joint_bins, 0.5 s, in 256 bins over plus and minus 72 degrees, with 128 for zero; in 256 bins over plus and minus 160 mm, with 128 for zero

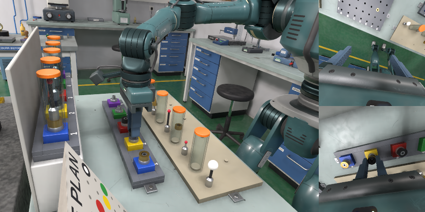R joints 85 18 -98 59 -89 79 -130, 584 -130 921, 0 0 -100, -16 -99 0, 22. L joints -25 131 41 116 126 -82 46, 370 251 1159, 0 0 -100, 0 -100 0, 110. Torso joints 439. Base. Camera 794 304 1213, -49 -76 -42, -86 51 8

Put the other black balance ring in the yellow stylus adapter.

128 128 128 128 128 128 128 43 128 128 128 128 128 128 128 255 128 128 128 128
